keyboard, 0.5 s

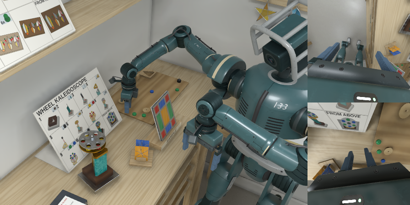R -61 1032 1336, 0 100 0, 17 0 99, 33. L 198 807 809, 0 100 0, -69 0 72, 110. Base. Camera 1145, 4 60 80, 100 -6 0

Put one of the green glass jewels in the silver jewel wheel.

R> d28 f52 w75 e4
